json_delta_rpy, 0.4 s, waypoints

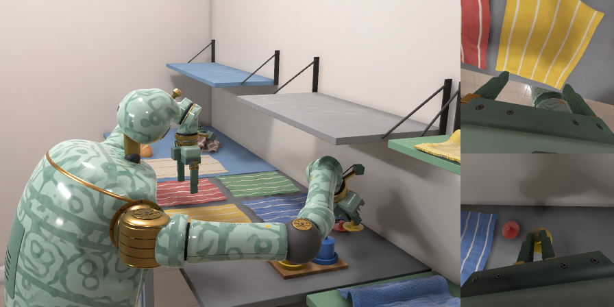R 779 -93 859, 63 19 -75, 26 -97 -3, 15. L 399 210 913, 0 0 -100, 0 -100 0, 110. Base. Camera -66 -1205 1408, 38 89 -26, 92 -39 1

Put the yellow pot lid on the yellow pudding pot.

{"right": {"position": {"x": -101.0, "y": -13.5, "z": 39.2}, "rotation": {"roll": -0.5, "pitch": 0.1, "yaw": 0.6}, "grip": 0.10}, "left": {"position": {"x": -0.2, "y": 0.0, "z": 0.1}, "rotation": {"roll": 0.0, "pitch": -0.1, "yaw": 0.0}}, "base": {"forward": 0.2, "left": 0.0, "turn_left": 0.0}}
